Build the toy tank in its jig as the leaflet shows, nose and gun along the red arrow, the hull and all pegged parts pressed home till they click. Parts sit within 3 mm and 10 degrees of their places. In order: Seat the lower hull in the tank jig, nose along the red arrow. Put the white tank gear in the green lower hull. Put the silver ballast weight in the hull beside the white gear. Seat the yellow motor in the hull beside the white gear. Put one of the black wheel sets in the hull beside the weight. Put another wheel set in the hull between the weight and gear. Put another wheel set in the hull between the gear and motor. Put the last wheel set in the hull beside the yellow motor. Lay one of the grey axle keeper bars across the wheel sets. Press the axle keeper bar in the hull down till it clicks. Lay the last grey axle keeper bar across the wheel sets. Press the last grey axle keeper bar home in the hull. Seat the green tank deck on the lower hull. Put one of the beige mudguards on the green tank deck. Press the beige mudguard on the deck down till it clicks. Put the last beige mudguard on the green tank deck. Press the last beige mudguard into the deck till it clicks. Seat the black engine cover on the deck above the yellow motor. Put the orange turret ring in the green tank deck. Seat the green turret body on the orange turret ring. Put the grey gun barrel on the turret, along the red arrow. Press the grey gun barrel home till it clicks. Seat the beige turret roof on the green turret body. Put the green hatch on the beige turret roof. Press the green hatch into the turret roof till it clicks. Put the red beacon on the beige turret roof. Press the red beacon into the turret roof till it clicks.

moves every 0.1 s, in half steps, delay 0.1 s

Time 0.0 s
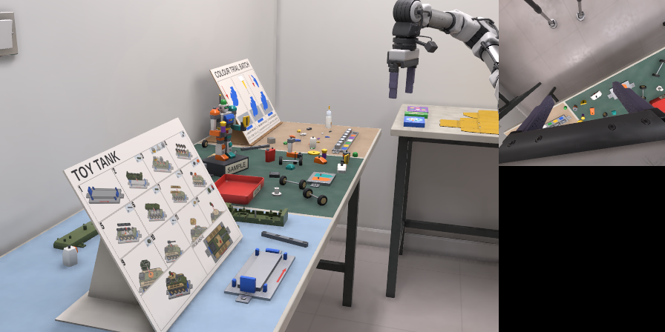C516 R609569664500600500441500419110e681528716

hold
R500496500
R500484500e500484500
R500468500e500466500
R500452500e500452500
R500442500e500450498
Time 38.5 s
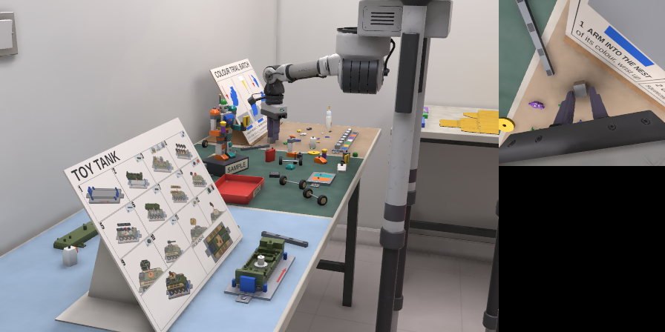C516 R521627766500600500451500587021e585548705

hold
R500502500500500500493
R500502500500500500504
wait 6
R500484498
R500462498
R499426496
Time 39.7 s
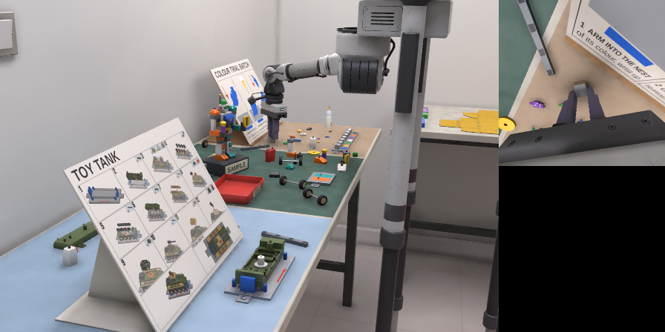C516 R521625766500600500451500587021e585548705

R498402486
R492394461500504502500
R486406429500506502500
R482426400500508502500
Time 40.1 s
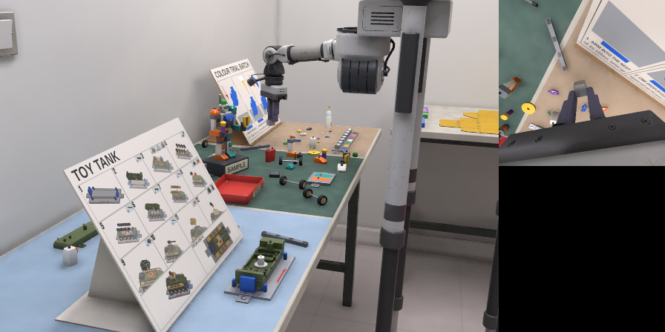C516 R520609763500600501452499588021e589538704

R477440378498510500500
R475450368498512502500
R475450364498514502500
R475450364498514502500
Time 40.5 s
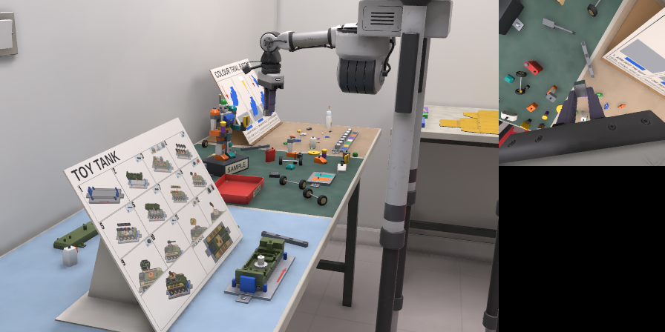C516 R516595737498600501459498591021e598528700

R473450365498512502500
R473452365498512502500e508466487
R473450365498512502500e500462488
R473450365498512502500e493472493
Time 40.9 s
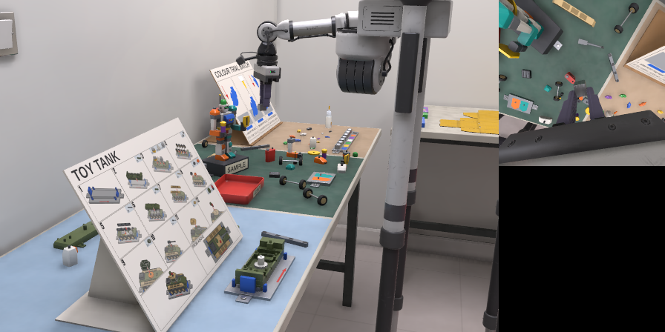C516 R511585711497600502467497595021e602519696

R475450364498512502500e484486500
R473450365498512502500e475490506
R473450365498514502500e460502516
R473450365498514502500e446494516
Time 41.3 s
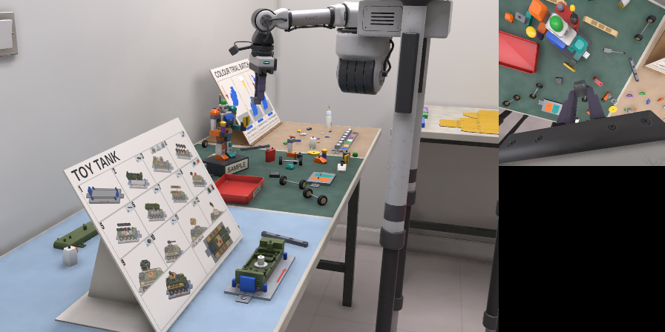C516 R506575684496600502475497597021e600514695

R472450363498512502500e430498520
R472448363498512502500e417482514
R474450362498512502500e401488514
R476452362498512502500e388484508
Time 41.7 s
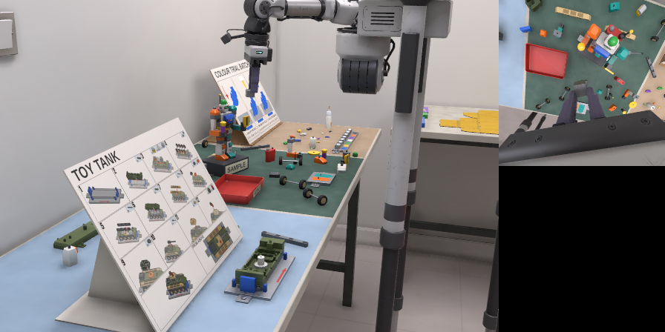C516 R502565658494600503484497599021e587513698

R476458362498512502500e375484502
R482472359498512502500e363484491
R488488356498514502500e350494481
R496510355498514502500e344502472
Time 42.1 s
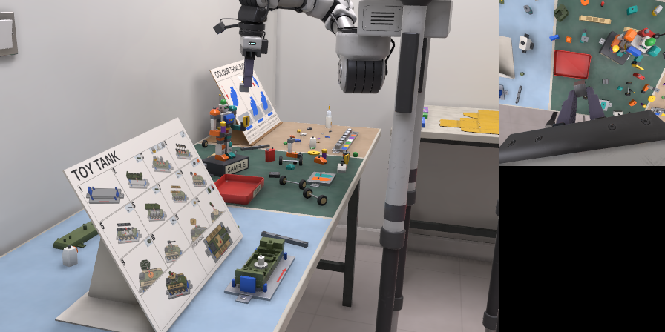C516 R498558630493600503493496600021e563509698

R500526357498514502500e339510458
R509544361498512502500e340516440
R513554365496512503500e346520425
R515560367499512504500e354514408
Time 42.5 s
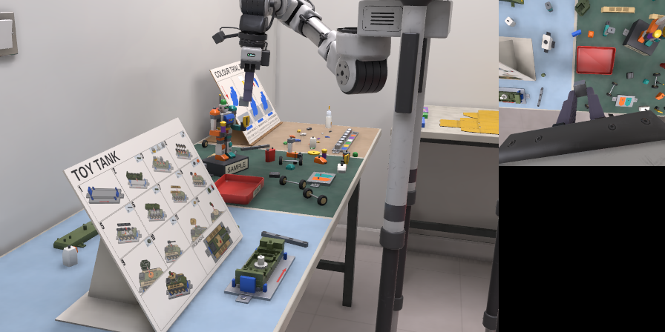C516 R499564603492600504502496600021e531510690

R514560369499512504500e357524389
R515560367498512502500e373516373
R513560367496512503500e385526363
R514560369498512502500e399532355
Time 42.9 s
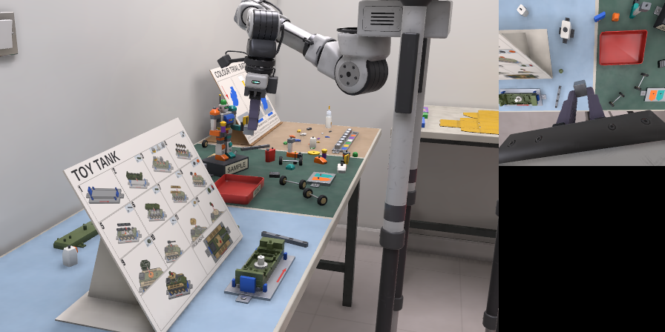C516 R502576577490599504510497599021e503513668

R516560368498512502500e416536348
R515560367498512502500
R513560367497512505500
R513560367496512503500
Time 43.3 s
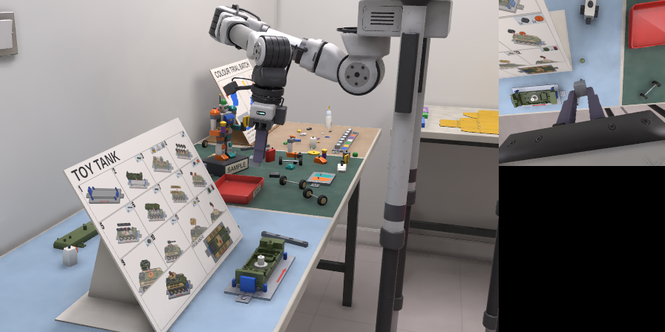C516 R506588551489599505518497598021e486518638

R514560369496512503500
R514560369498512502500
R512560375498512502500
R506564398498510502500
